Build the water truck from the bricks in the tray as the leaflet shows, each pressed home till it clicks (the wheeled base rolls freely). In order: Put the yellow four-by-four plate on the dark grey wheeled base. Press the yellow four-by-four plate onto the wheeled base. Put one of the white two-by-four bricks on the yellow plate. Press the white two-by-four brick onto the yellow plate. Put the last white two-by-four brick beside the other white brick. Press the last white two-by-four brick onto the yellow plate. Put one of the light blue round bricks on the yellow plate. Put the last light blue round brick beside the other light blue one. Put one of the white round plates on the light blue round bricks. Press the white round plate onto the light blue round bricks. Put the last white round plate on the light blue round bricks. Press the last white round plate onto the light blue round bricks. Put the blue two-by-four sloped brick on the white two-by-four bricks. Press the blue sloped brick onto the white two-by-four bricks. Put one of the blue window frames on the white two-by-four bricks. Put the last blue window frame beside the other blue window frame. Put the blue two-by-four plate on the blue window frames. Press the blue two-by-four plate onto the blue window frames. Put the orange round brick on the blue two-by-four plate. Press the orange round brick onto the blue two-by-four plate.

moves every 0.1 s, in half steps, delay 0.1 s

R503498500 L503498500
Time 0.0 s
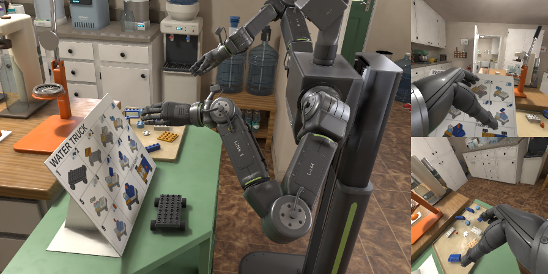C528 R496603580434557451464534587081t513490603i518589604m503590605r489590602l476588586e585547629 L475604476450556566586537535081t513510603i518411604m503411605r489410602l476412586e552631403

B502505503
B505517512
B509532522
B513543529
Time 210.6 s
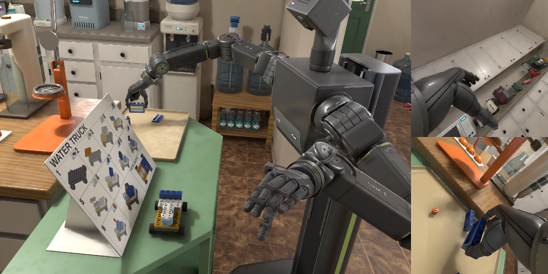C528 R437647588500600500400500494040t512504604i513575605m505537553r492535548l481535543e529588613 L524587350448550431530587540081t513510603i518411604m503410605r489410602l476412586e622619379

R569490371498502499500
R567490370498502499500
R567490370498502499500
R569490371498502499500e470484480
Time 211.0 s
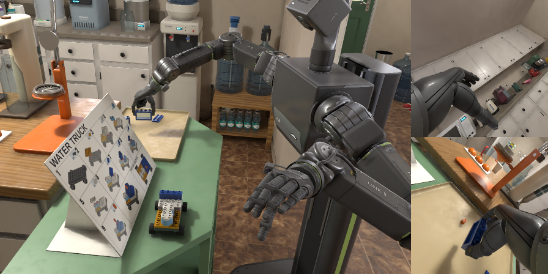C528 R447646568500600500400500495040t512504604i513575605m505537553r492535548l481535543e530587614 L524587350448550431530587540081t513510603i518411604m503410605r489410602l476412586e622619379

R569492371498502499500e461478472
R566492371498502499500
R566492371498502499500
R561490371498502499500
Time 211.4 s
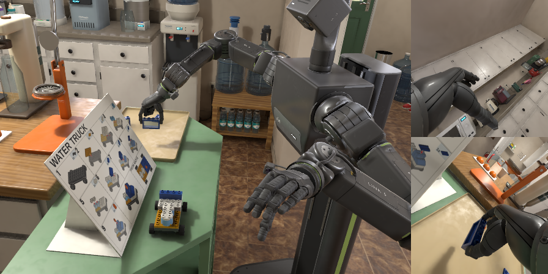C528 R457644547500600500400500497040t512504604i513575605m505537553r492535548l481535543e525584610 L524587350448550431530587540081t513510603i518411604m503410605r489410602l476412586e621619379

R558490368498502499500e424472424
R554490367500502500500e420470411
R551492365500502500500e417468394
R545490363498502499500e422452378
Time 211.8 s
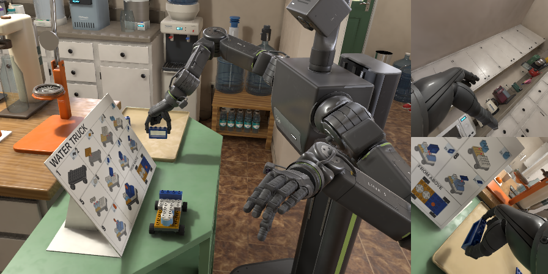C528 R466643526500600500400500498040t512504604i513575605m505537553r492535548l481535543e513580599 L524587350448550431530587540081t513510603i518411604m503410605r489410602l476412586e621619379

R540490362498502499500e431434359
R536490361498502499500e444426346
R535490363e460428338
R532488363499502502500e475434335
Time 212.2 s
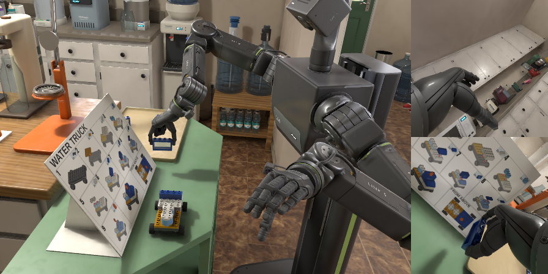C528 R471642506501600500400501499040t512504604i513575605m505537553r492535548l481535543e501571578 L524587350448550431530587540081t513510603i518411604m503410605r489410602l476412586e622619379

R532488363499504502500e482462345
R530488362t502514500r500501499
R532490363
R532492363498502499500
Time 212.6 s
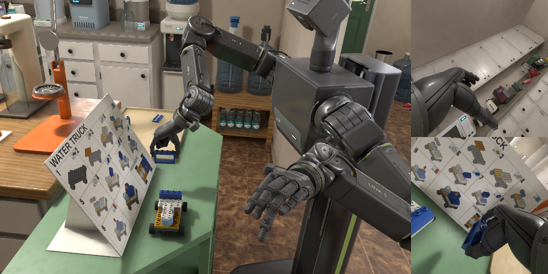C528 R476640484500600500400500501040t512504604i513575605m505537553r492536547l481535543e498563553 L524587350448550431530586540081t513510603i518411604m503410605r489410602l476412586e622619379

R532492363e510514369
R530494375497502500500
R527498389
R522504416e511532423
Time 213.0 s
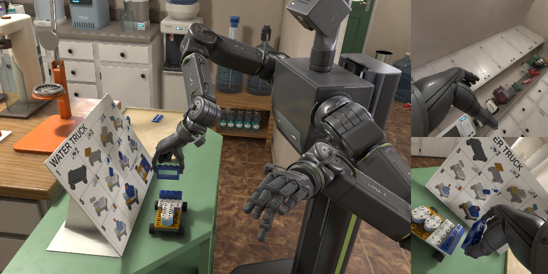C528 R481639459501600500400501503040t514504605i513575605m505537553r492536547l481535543e498566532 L524587350448550431530586540081t513510603i518411604m503410605r489410602l476412586e622619379

R515512441e504542445
R508514466e498538473
R504512485t499514500
R502508497
